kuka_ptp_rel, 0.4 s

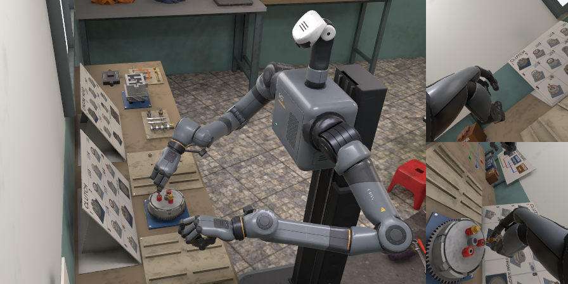R joints 17 33 -37 120 24 -57 -12, 555 -47 116, 44 -2 -90, 45 87 21, 0, tips 17 35 123, 24 57 124, 6 45 63, -14 43 56. L joints -24 56 -3 129 -6 -19 57, 529 306 198, 64 -12 -75, -74 14 -66, 13, tips 17 -26 108, 26 -67 110, 6 -44 75, -13 -40 67. Torso joints 711. Base. Camera 731 1221 1154, -23 -80 -55, -97 25 4

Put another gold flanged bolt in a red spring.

R: PTP_REL {A1 -0.79, A2 0.01, A3 -0.29, A4 -0.05, A5 -0.58, A6 0.69, A7 -0.10}
